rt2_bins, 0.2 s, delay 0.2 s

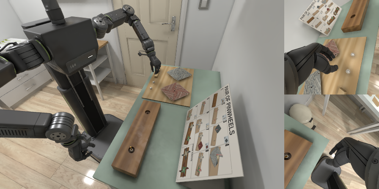R 435 -294 905, -1 60 -80, 1 -80 -60, 8, tips 12 25 105, 13 54 105, 5 37 62, -8 34 56, -18 33 50. L 371 376 885, 0 0 -100, -91 41 0, 22, tips 13 -22 104, 20 -57 105, 6 -56 105, -8 -34 56, -18 -33 50. Base. Camera 782 -376 1438, -43 60 -67, 84 54 -6

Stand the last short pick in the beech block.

0 128 128 128 128 128 128 230 128 128 128 128 128 128 128 128 128 128 128 128 128 128 128 116 168 129 128 128 136 185 128 128 128 128 128 128 128 128 128 128 128 128 128 128 128 128 128 128
